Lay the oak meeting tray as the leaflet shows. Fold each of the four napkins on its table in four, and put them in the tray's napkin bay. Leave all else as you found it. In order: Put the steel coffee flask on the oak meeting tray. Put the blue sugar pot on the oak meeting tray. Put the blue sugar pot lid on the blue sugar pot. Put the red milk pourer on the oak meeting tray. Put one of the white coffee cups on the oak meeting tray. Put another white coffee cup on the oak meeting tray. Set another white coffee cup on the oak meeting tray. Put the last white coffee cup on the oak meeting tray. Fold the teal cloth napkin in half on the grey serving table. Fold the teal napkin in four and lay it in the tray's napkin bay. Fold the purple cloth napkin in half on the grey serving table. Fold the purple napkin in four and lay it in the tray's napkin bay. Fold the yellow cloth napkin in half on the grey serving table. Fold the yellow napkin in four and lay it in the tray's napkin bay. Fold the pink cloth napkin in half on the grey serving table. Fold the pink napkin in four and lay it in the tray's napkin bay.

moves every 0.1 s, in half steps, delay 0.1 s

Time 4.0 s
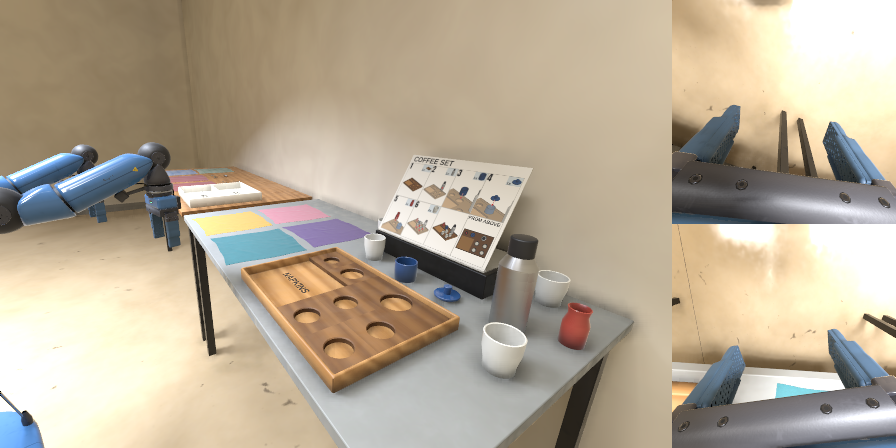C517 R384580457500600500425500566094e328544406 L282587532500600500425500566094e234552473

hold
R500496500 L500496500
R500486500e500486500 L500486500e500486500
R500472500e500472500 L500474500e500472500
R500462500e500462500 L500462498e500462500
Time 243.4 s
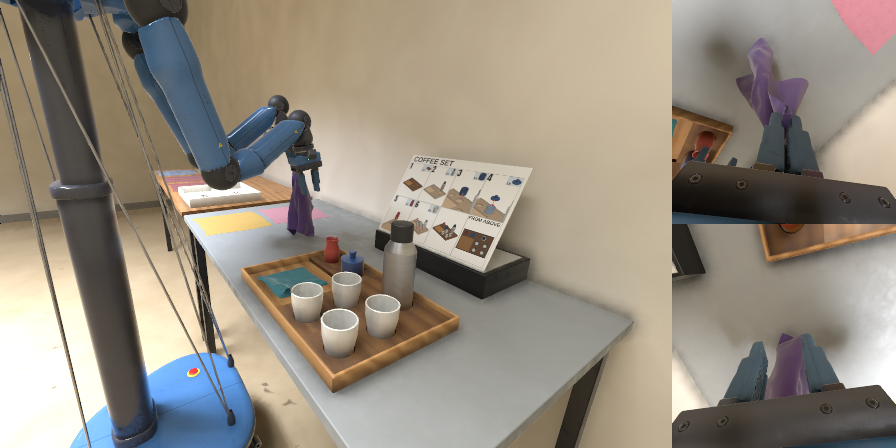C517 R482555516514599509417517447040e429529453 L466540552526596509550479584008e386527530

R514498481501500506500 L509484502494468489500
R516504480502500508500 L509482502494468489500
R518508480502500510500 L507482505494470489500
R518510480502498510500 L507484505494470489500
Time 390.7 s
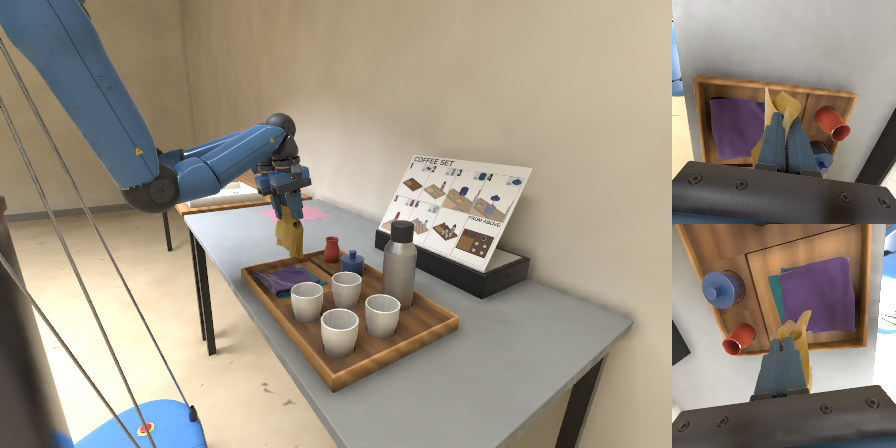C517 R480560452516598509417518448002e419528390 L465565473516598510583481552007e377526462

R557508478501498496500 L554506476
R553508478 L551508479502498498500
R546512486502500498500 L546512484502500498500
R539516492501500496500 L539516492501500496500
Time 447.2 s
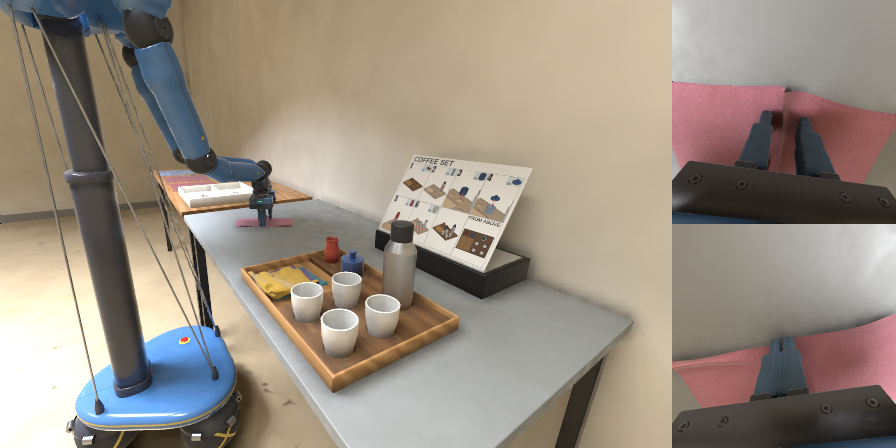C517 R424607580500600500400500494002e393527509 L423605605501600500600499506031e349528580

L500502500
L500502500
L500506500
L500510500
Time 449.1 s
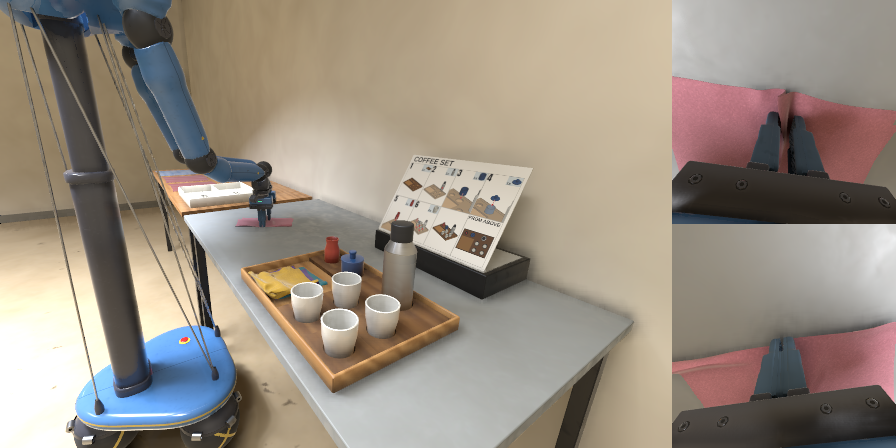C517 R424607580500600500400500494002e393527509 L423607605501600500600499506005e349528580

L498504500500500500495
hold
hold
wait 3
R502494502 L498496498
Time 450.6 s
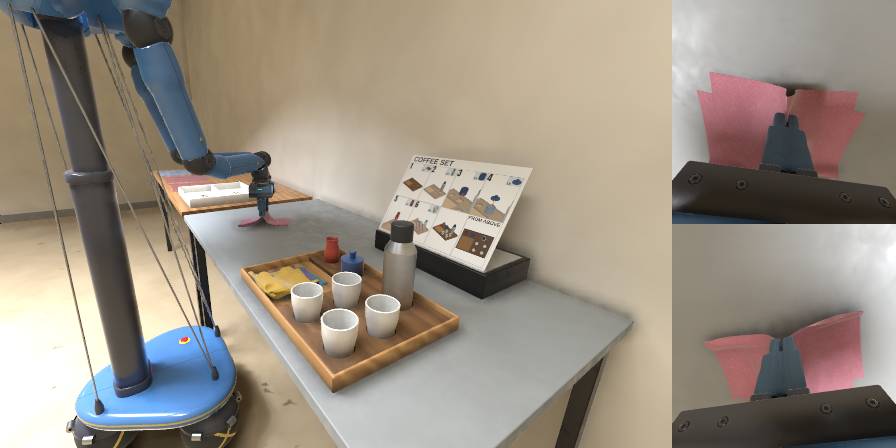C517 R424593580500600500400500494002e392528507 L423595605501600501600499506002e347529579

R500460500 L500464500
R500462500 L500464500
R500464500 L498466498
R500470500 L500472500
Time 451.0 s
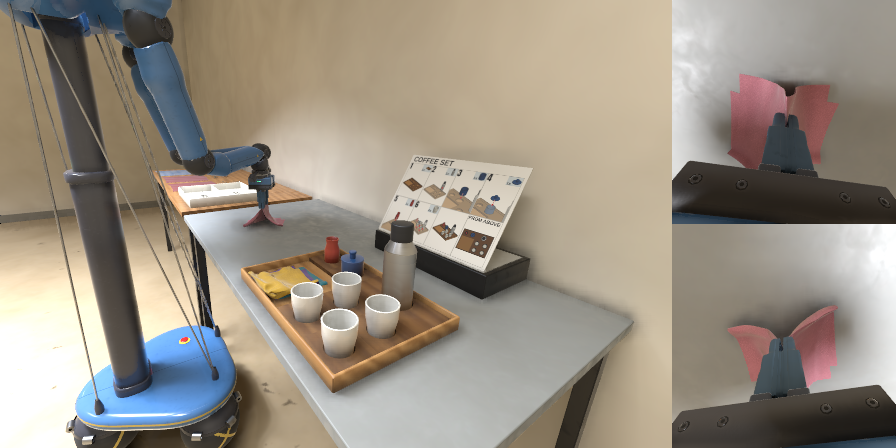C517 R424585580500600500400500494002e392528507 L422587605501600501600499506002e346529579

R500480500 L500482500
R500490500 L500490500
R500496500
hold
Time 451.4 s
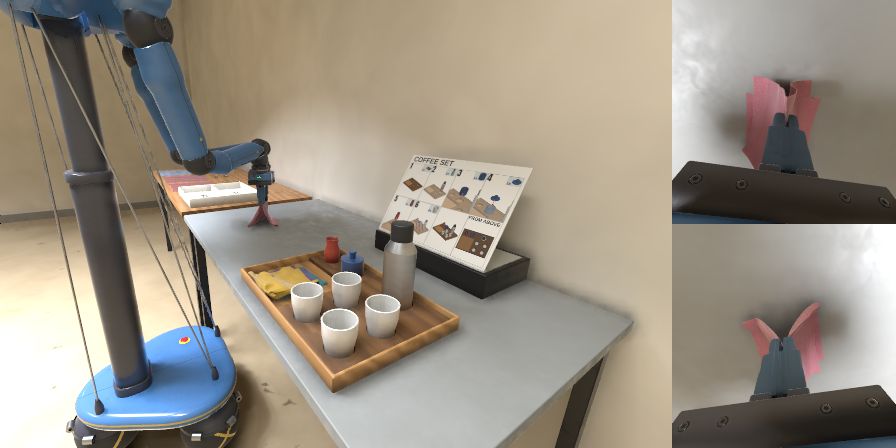C517 R424581580500600500400500494002e392528507 L422583605501600500600499506002e346529579

hold
hold
R500490500 L500490500
R500480500 L500478500
R500468500 L500468500
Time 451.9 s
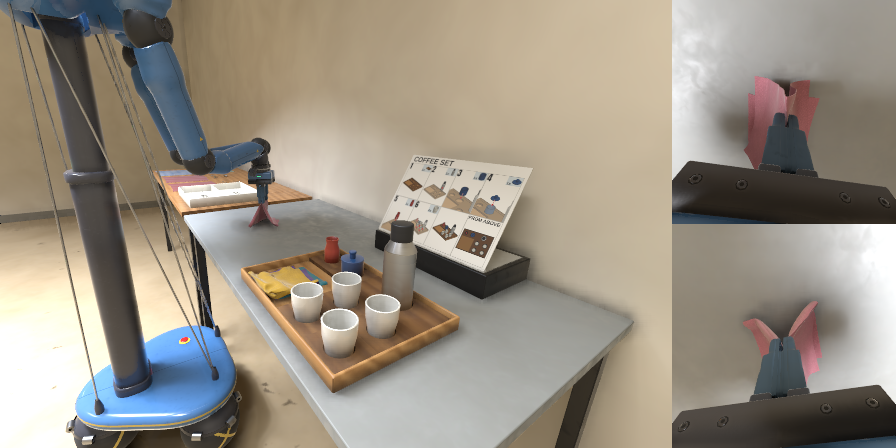C517 R424579580500600500400500494002e392528507 L422581605501600500600499506002e346529579

R500460500 L500460500
R500456500 L498456498
R500456500 L498456498
R503456497500498500500 L502456498500498500500
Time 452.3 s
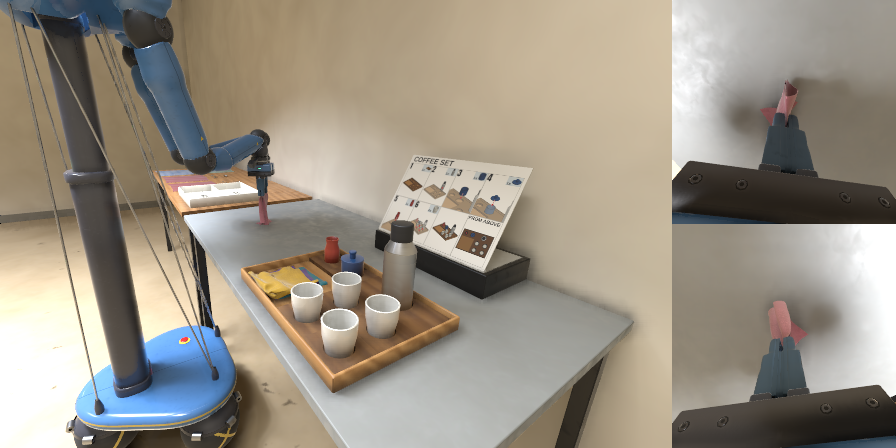C517 R424571580500600500400500494002e393528508 L422573605501600501600499506002e347529579

R511458496500492498500 L505458495500492498500
R524466489501484494500 L512466487499484494500
R537474484502476491500 L518474480500476492500
R547480480502472489500 L519480475502470491500
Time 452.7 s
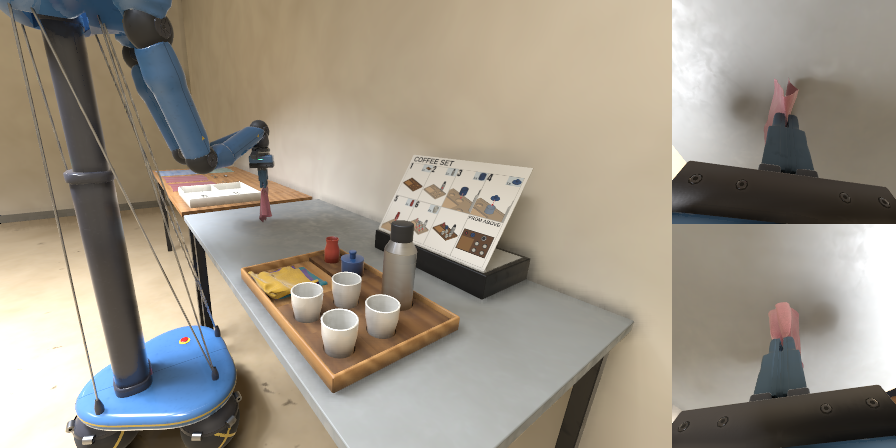C517 R428562578503600501401503485002e394527509 L424565603504600500599496514002e348529579

R549482479502470489500 L521482473502468489500
R549484479502468489500 L522484471502470489500
R547484482504468489500 L523484473504470489500
R542486487504472491500 L519484475504472491500
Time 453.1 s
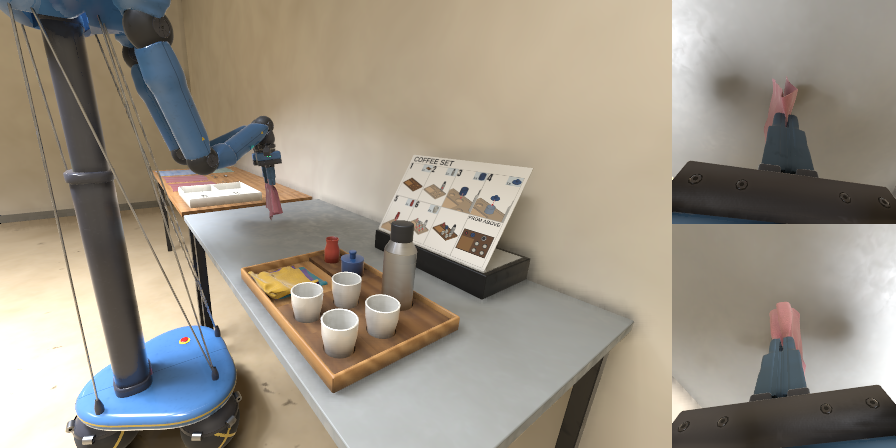C517 R439559574510599504408511462002e395528506 L429561597511599504592488537002e349529577

R536488488503476493500 L516488478502476491500
R527490490503482493500 L513490483503482493500
R517492494503488495500 L508494490502488498500
R510496498 L505496495502494498500
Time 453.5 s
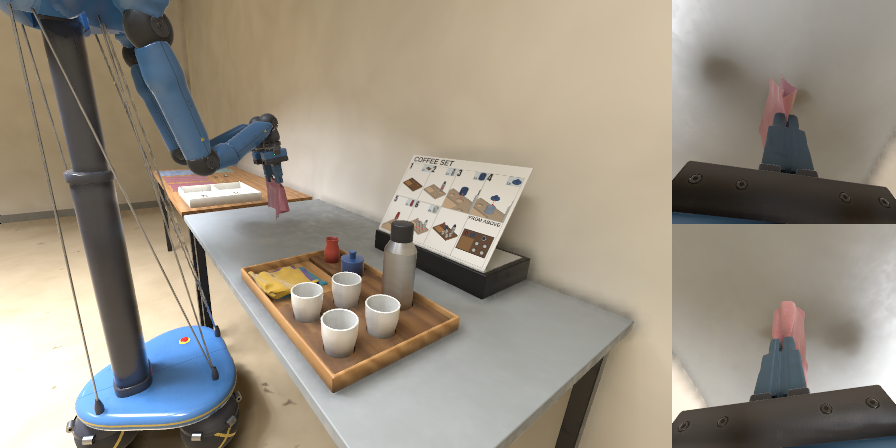C517 R446556571514599509416517448002e397528504 L432558593516598509584482551002e349529575

hold
L498500500500500500500
L498500500
hold
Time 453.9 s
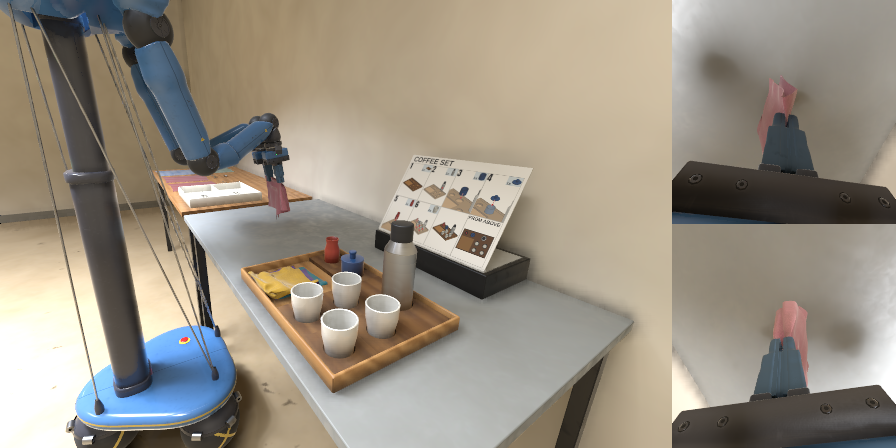C517 R447556571515598509417517447002e397528504 L433558592516598510583482552002e349529575

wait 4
R506498499495500497500 L508502498496500499500
R514496497491500496500 L516504497491500496500
R520494498489500494500 L520504496488500492500
R524492497488500492500 L523506495486500493500
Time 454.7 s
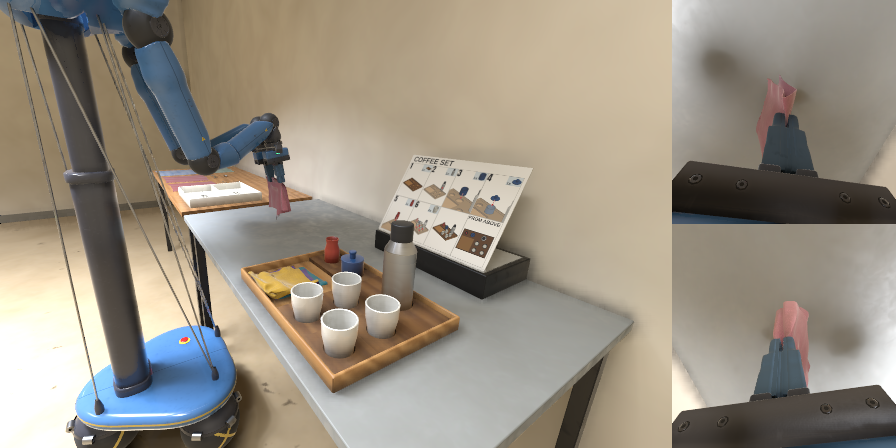C517 R448556571516599506417517446002e398527506 L434559592517598506583482553002e350528575

R524492497486500493500 L525506495484500493500
R526492497484500493500 L529506494484500491500
R529492494482500492500 L531508491481500490500
R531490493481500490500 L533508491479500490500
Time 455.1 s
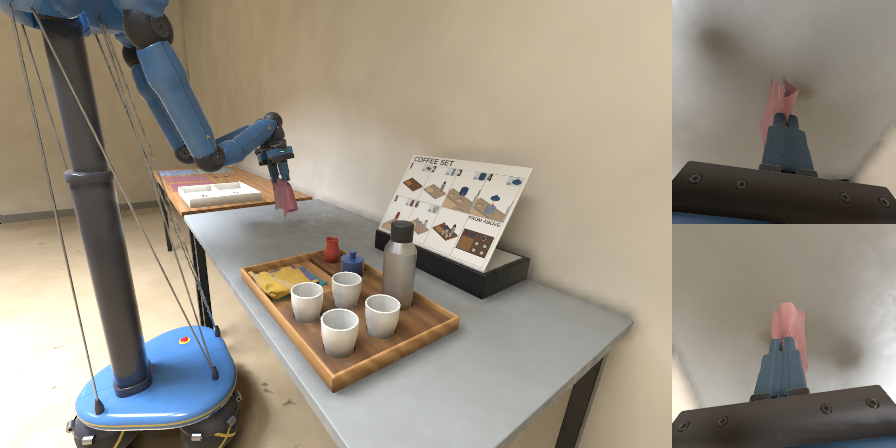C517 R455554570522597494418515445002e401524512 L441560590524597493582484555002e353527578

R532490495481500490500 L534508489479502490500
R532490495481500490500 L536506488481502490500
R532490495481500490500 L536506488481500488500
R532490495481500490500 L536508488479500488500
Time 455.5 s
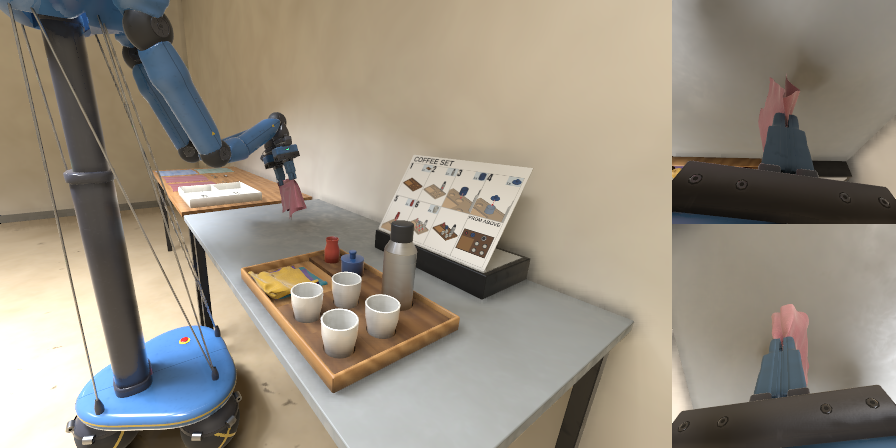C517 R461552569528594482419513443002e404522516 L448562588530593480581486556002e355526580

R534490495481502490500 L536508488479500490500
R534490495482502492500 L538504488479502490500
R532492495482500492500 L538506486479502490500
R532492495481500490500 L536506486481500490500
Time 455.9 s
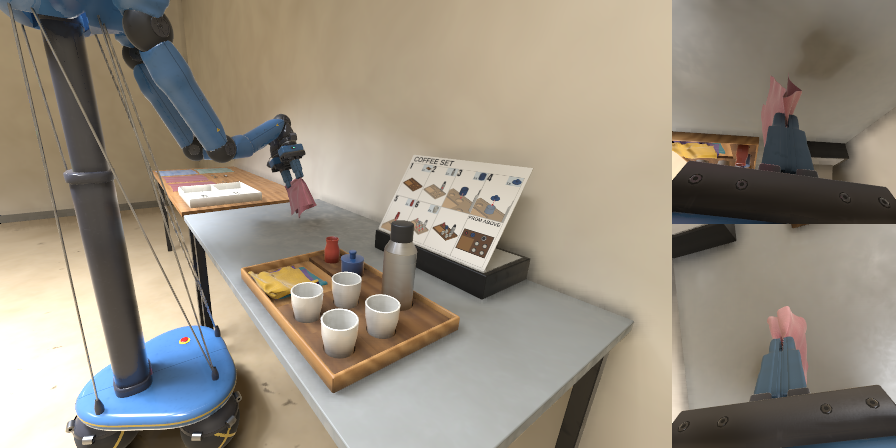C517 R468550568534588468419510442002e407518521 L456564586537586466581489558002e359524582

R529492494483502489500 L532504487481500490500
R525490495484502491500 L532502487484502491500
R524490497486500493500 L530502487484502491500
R522492497487500495500 L528502488486502493500
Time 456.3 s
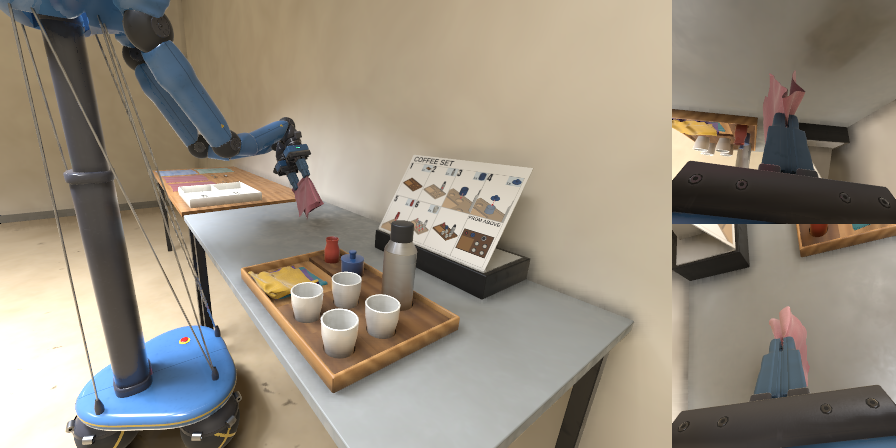C517 R475548567540580456419508442002e410515526 L464565583542578454581491558002e363522584

R520494496489500494500 L525502491488500492500
R516496497491500494500 L519502492491500494500
R510496498 L509500494
hold
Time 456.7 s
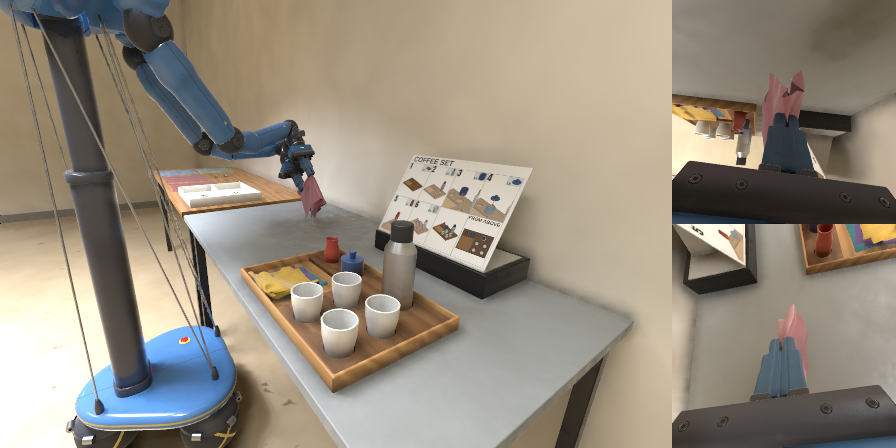C517 R480547566543574449419507441002e411512529 L469566580546571446581492558002e367520586

hold
L500500500498500500500
L500500500
hold
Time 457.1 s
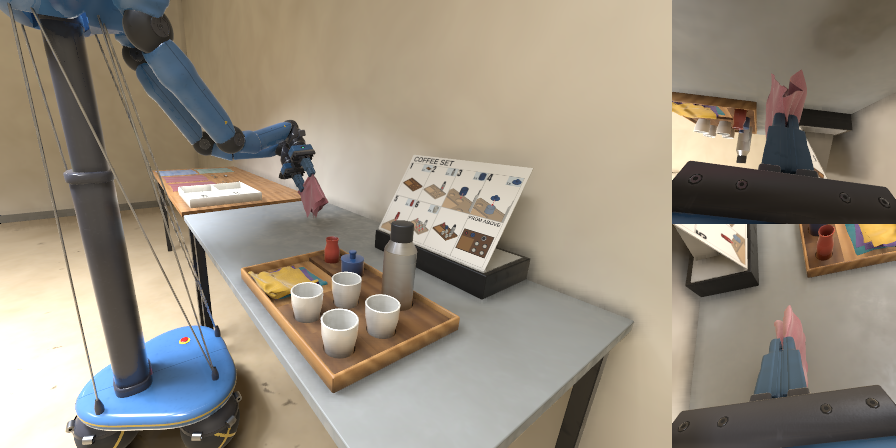C517 R480547566544574449419507441002e412512529 L470566580546570445581493558002e368519586

hold
hold
hold
hold
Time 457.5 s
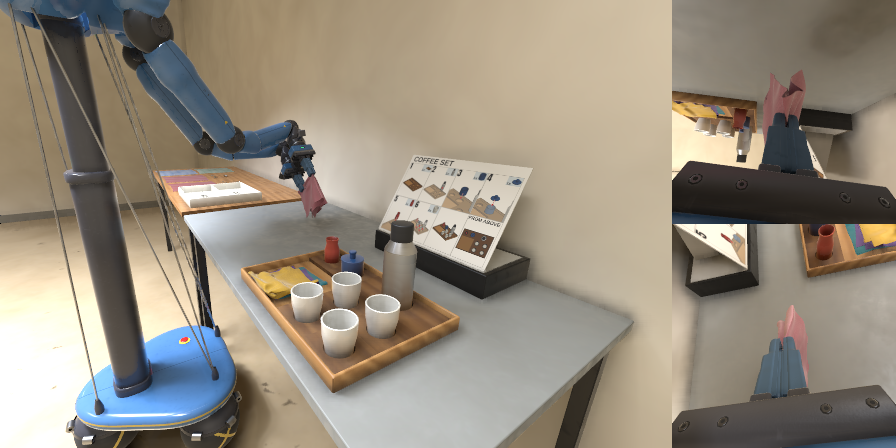C517 R480547566544574449419507441002e412512529 L470566580546570445581493558002e368519586

hold
hold
hold
hold
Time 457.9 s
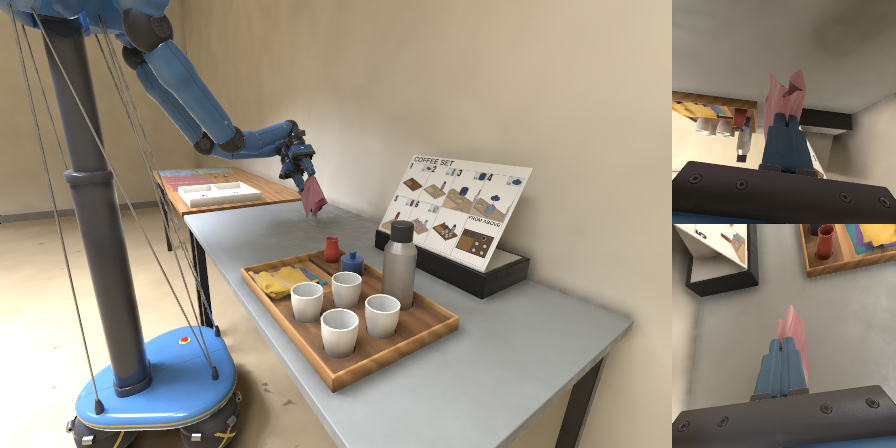C517 R480547566544574449419507441002e412512529 L470566580546570445581493558002e368519586

hold
hold
hold
hold
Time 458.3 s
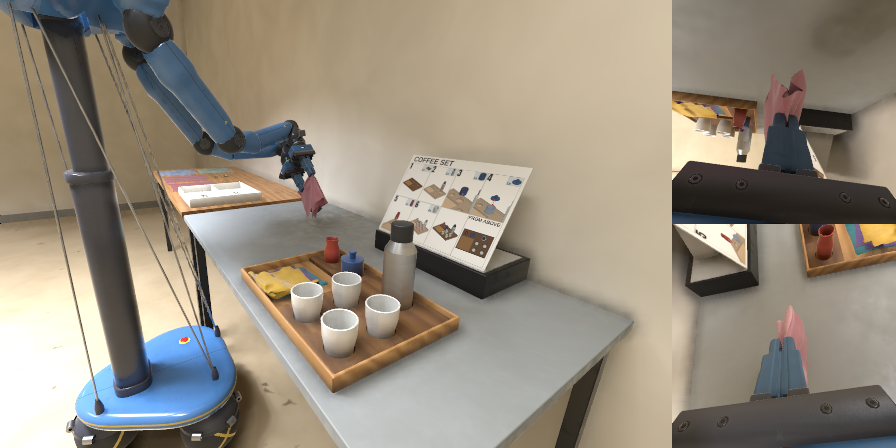C517 R480547566544574449419507441002e412512529 L470566580546570445581493558002e368519586

hold
hold
hold
hold
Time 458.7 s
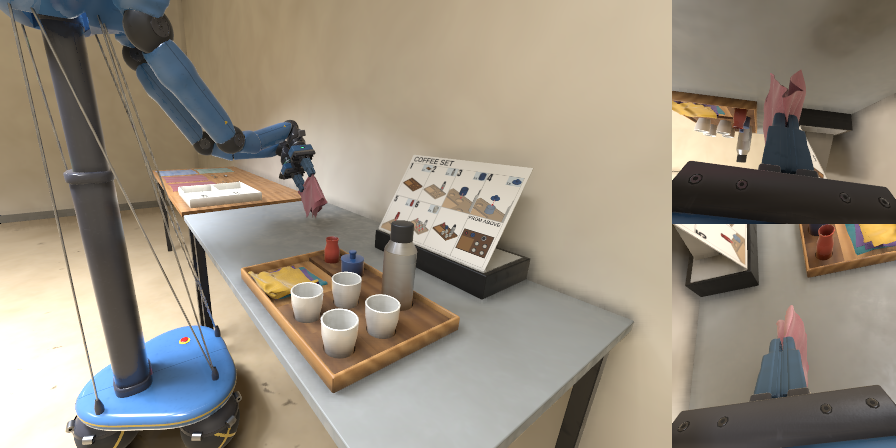C517 R480547566544574449419507441002e412512529 L470566580546570445581493558002e368519586

hold
hold
L500500500500500500524
hold
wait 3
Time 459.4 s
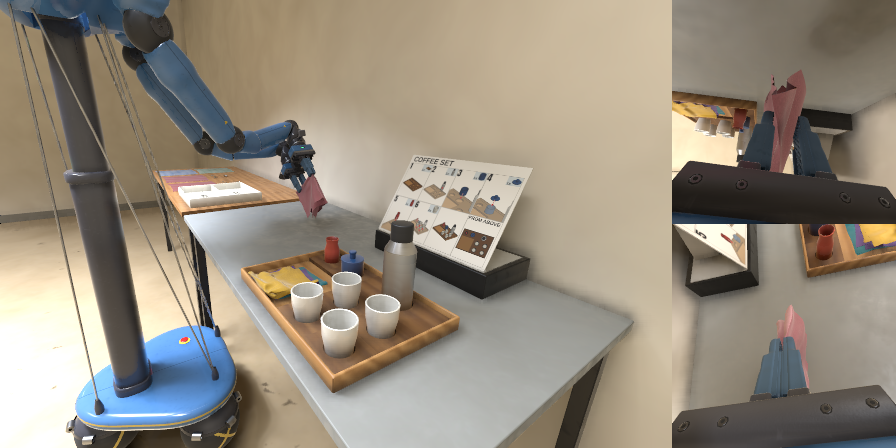C517 R480547566544574449419507441002e412512529 L470566580546570445581493558026e368519586

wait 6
L500498500500500500488
hold
hold
hold
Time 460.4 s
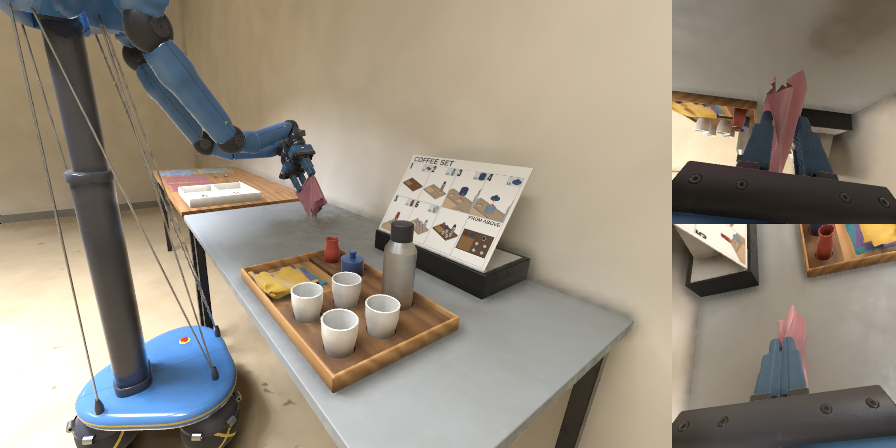C517 R480547566544574449419507441002e412512529 L470566580546570445581493558025e368519586

hold
hold
L498500500500500500486
hold
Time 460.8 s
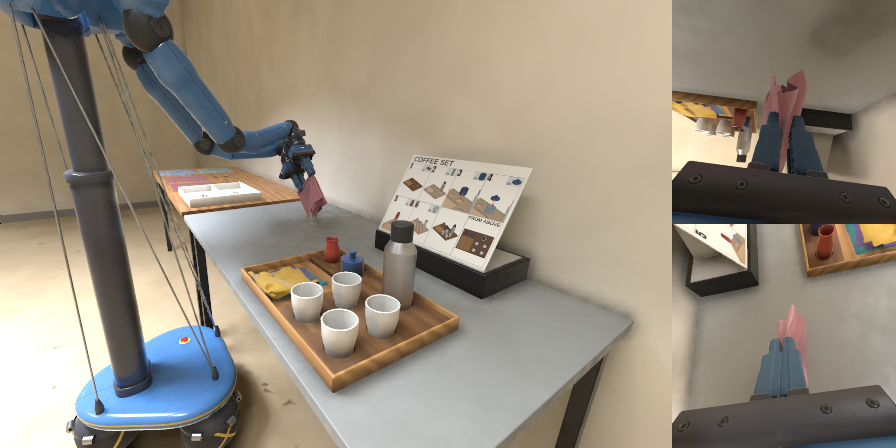C517 R480547566544574449419507441002e412512529 L470566580546570445581493558007e368519586

hold
hold
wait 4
R498500500
R493498504500496500500 L490498500500494500500
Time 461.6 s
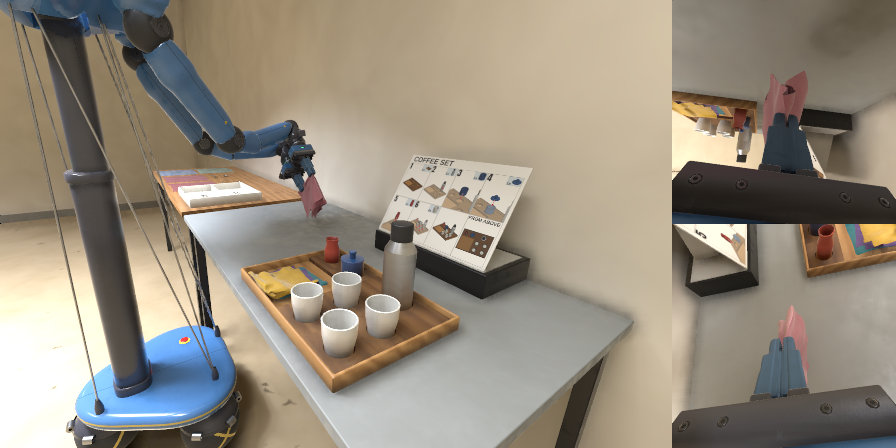C517 R480547566544574449419507441002e412512529 L470566580546570445581493558002e368519586

R485496507498490500500 L480498502500490500500
R479496509498486500500 L472496504500486500500
R478494511498484500500 L470494504498484500500
R476494511498482500500 L466494505498482500500
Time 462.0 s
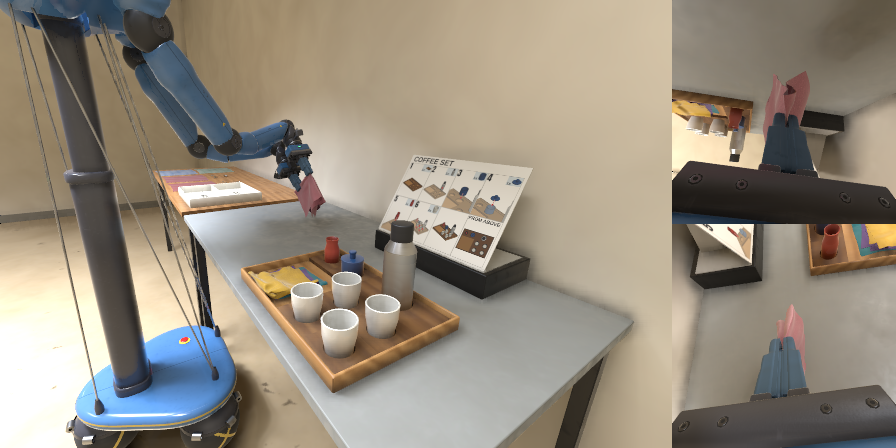C517 R477547568547574452424506435002e409514528 L465565581550570449576493565002e362523584

R474494514498480500500 L464496506498480500500
R472496514498478502500 L462496504498480500500
R471494516498478502500 L462494504498480500500
R471494516498478500500 L462494504498478500500
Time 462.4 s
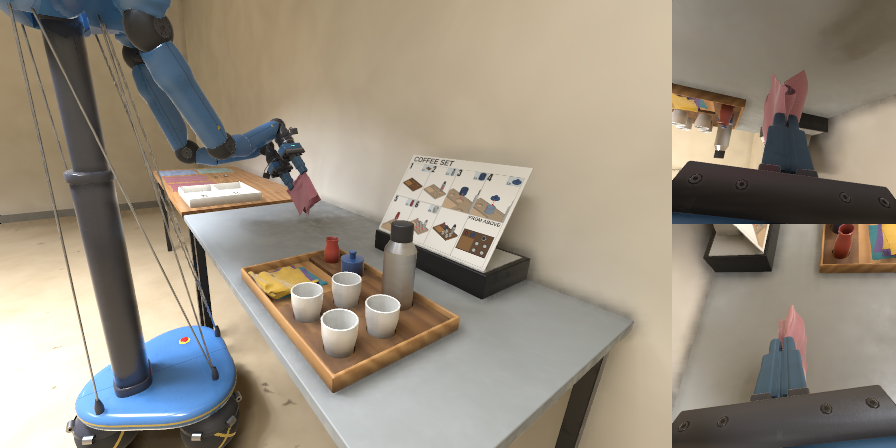C517 R471545571553574459435504424002e404517525 L457564582557570456565495576002e350528581

R469492517498476500500 L460494504498476500500
R468492515498476500500 L460494504498476500500
R469494517498478500500 L462494504496478501500
R471494516498478500500 L464496502496478501500
